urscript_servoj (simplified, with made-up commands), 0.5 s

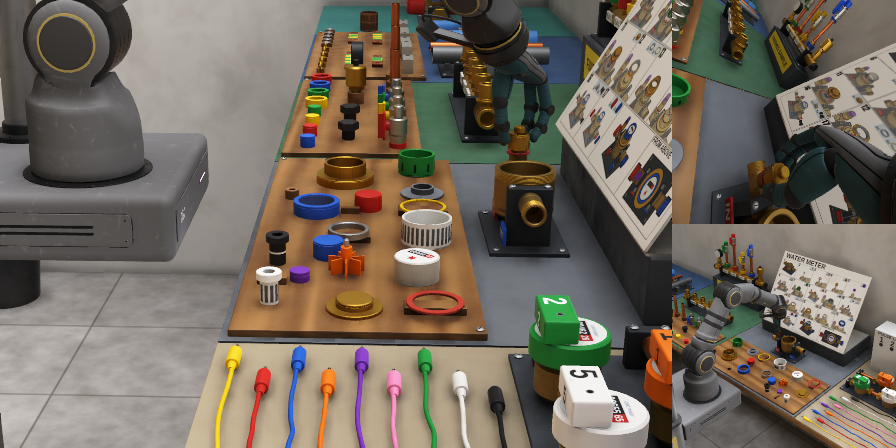R joints 1 31 0 93 40 35 -70, 571 67 927, -2 -2 -100, 76 64 -3, 30, tips 12 18 105, 20 60 105, 5 60 105. Torso joints 531. Base. Camera 389 -1262 1264, -3 95 -32, 100 3 0
servoj([0.0189, 0.5362, 0.0042, 1.6150, 0.7043, 0.6151, -1.2282])
rq_move(161)
set_thumb([0.012, 0.018, 0.105])
set_index([0.020, 0.060, 0.105])
set_middle([0.005, 0.060, 0.105])
set_torso([0.531])
set_base([0.000, 0.000, 0.0000])

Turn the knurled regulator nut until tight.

servoj([0.1401, 0.9868, 0.1516, 0.8817, 0.5058, 1.4421, -1.8876])
rq_move(190)
set_thumb([0.013, 0.020, 0.105])
set_index([0.020, 0.052, 0.105])
set_middle([0.005, 0.054, 0.105])
set_base([0.000, 0.000, -0.0004])
